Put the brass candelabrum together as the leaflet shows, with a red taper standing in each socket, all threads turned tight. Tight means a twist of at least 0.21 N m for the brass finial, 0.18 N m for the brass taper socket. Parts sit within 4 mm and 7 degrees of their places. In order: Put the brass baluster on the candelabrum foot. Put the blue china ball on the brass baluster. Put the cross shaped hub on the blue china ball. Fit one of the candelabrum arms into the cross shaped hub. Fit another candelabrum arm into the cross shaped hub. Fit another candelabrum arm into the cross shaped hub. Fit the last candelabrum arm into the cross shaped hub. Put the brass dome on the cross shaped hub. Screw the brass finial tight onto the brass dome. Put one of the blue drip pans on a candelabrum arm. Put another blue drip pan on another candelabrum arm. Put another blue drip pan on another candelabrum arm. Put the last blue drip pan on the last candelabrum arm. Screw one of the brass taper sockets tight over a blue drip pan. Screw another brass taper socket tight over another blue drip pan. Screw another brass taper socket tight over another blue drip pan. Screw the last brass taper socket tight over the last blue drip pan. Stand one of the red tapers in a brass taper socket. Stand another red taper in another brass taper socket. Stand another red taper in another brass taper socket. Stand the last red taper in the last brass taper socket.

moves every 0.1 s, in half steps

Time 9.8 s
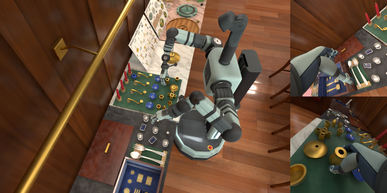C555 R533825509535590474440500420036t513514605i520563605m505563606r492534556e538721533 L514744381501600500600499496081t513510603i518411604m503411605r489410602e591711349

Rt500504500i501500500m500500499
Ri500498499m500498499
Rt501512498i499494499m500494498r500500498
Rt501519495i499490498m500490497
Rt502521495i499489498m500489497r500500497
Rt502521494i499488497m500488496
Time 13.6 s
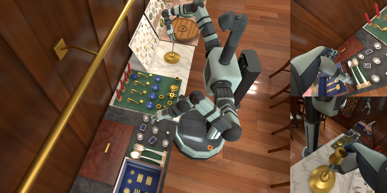C555 R548774586543590495488500401031t514517604i521560605m505560605r492536547e581700578 L514744381501600500600499496081t513510603i518411604m503411605r489410602e590711349

hold
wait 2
R500496496
hold
hold
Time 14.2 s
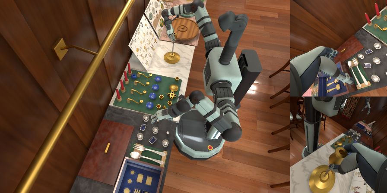C555 R548774586543590495488500401031t514517604i521560605m505560605r491536547e581700578 L514744381501600500600499496081t513510603i518411604m503411605r489410602e590711349

hold
R502506500500500506500
R502512500500500512500
R502516500
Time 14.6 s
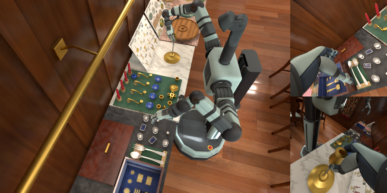C555 R548776586539592495488499401031t514517604i521560605m505560605r491536547e581700578 L514744381501600500600499496081t513510603i518411604m503411605r489410602e590711349

R502522500
R502540498
R502560498
R502574500
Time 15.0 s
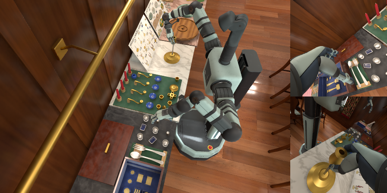C555 R548785586538592495488499401031t514517604i521560605m505560605r491536547e577704579 L514744381501600500600499496081t513510603i518411604m503411605r489410602e590711349

R502582500
R502586498
R504584498
R504578500
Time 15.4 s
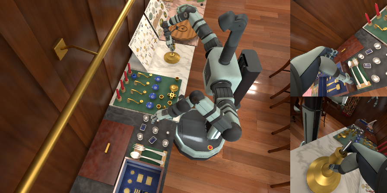C555 R548804586538592494488499401031t514517604i521560605m505560605r492536547e570715581 L514744381501600500600499496081t513510603i518411604m503411605r489410602e590711349

R502572500
R502552498
R502530498
R502512498
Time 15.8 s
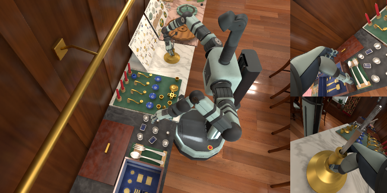C555 R548817586538592494488499401031t514517604i521560605m505560605r491536547e568725582 L514744381501600500600499496081t513510603i518411604m503411605r489410602e591711349

L502500498
hold
hold
hold
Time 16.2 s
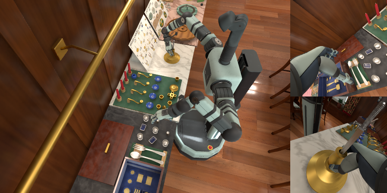C555 R548817586538592494488499401030t514517604i521560605m505559605r492536547e568725582 L514744381501600500600499496081t513510603i518411604m503411605r489410602e590711349

hold
Rt501511498i499494499m500495499
R502498498t500501500i500499500m500499500
Rt500499500i500501500m500501500
hold
Rt500500499i500501500m500501500
R502498500i500501500m500501500
Rt500496500i500505500m500506500
Rt500492500i500508500m500511499r500499504
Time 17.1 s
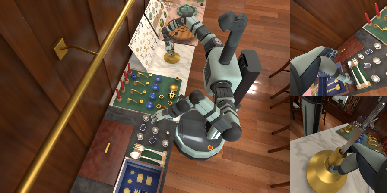C555 R548817586538592494488499401037t514513604i521563605m505563605r492536547e568725582 L514744381501600500600499496081t513510603i518411604m503411605r489410602e590711349

Rt499491501i499509500m500511500
Rt499495500m500506500r500499504
Rt499498500r500499505
R502496500
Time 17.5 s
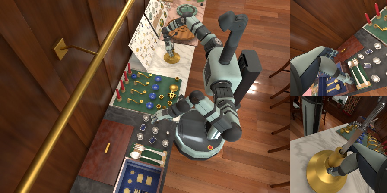C555 R548817586538592494488499401054t513506604i520572605m505572605r492534552e568725582 L514744381501600500600499496081t513510603i518411604m503411605r489410602e590711349

R498486500t500498500i500503500m500503500
R492472500r500500502
R484454502m500502500r500500501
R476442500
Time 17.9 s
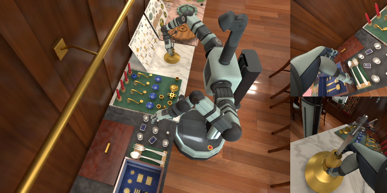C555 R545811586538592494488499401058t513504604i520575605m505575605r492534555e569721582 L514744381501600500600499496081t513510603i518411604m503411605r489410602e590711349

R460444484500504504500
R442452466500506510500
R424462447502508514500
R411472433504510516500
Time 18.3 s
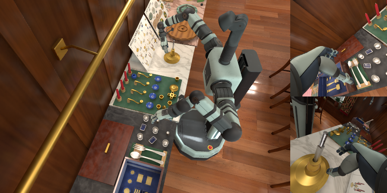C555 R533801579532595494484499401058t513504604i520575605m505575605r492534555e568715579 L514744381501600500600499496081t513510603i518411604m503411605r489410602e590711349

R407480427504510518500
R407486425504512520500
R409492423504512520500
R409496423504512520500
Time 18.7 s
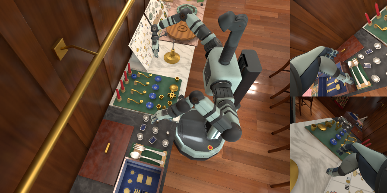C555 R512798563518598495476499403058t513504604i520575605m505575605r492534555e562712573 L514744381501600500600499496081t513510603i518411604m503411605r489410602e590711349

R409500423506512520500
R409504423506512520500
R409510423506512518500
R409514423506512518500
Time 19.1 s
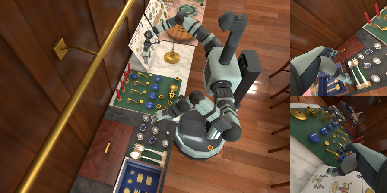C555 R491799545504600498468499405058t513504604i520575605m505575605r492534555e553713563 L514744381501600500600499496081t513510603i518411604m503411605r489410602e590711349

R409522425508510520500
R413530429508510520500
R424544437506510516500
R436552448506508514500
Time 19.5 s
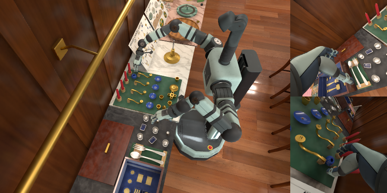C555 R472806529492600503461499408058t513504604i520575605m505575605r492534555e543722552 L514744381501600500600499496081t513510603i518411604m503411605r489410602e590711349

R458550468504506510500
R482540488
R496522500
hold
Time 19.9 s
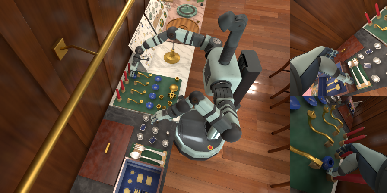C555 R465815524488599505459499409059t513504604i520575605m505575605r492534555e539730547 L514744381501600500600499496081t513510603i518411604m503411605r489410602e591711349

hold
hold
hold
hold
hold
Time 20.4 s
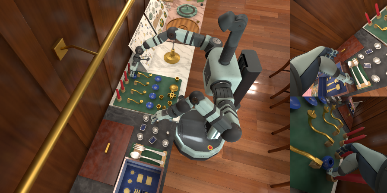C555 R465815524488599505459499409059t513504604i520575605m505575605r492534555e539731547 L514744381501600500600499496081t513510603i518411604m503411605r489410602e591711349

R504498504
hold
hold
hold
R500522502
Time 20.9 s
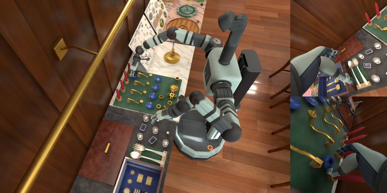C555 R465815525488599505459499409059t513504604i520575605m505575605r492534555e540730548 L514744381501600500600499496081t513510603i518411604m503411605r489410602e591711349

R498544504502500500500
R498544504
R498532504
R502516502
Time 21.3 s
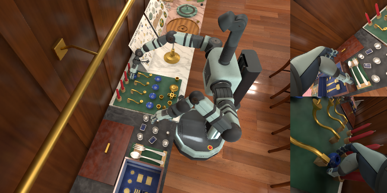C555 R464824525488599505459500409059t513504604i520575605m505575605r492534555e539739547 L513744381501600500600499496081t513510603i518411604m503411605r489410602e591711349

hold
hold
hold
R502502500t500503500i500498500m500498500
